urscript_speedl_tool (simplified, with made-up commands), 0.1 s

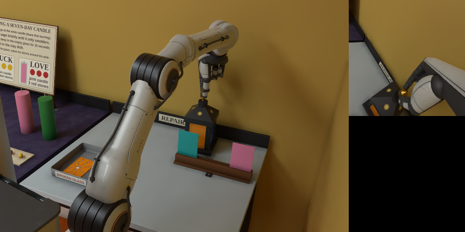R 141 552 1316, -1 100 0, -7 0 100, 11, tips 21 43 177, 22 86 179, 9 64 89, -15 61 79, -31 60 72. Base. Camera 1667, 2 45 89, 100 -4 0

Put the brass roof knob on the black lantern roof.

speedl(in_tool([0.000, -0.002, 0.015, 0.00, 0.00, 0.00]), a=5)
rq_move(255)
set_thumb([0.000, 0.000, 0.000])
set_index([0.000, 0.000, 0.000])
set_middle([0.000, 0.000, 0.000])
set_ring([0.000, 0.000, 0.000])
set_little([0.000, 0.000, 0.000])
set_base([0.000, 0.000, 0.00])
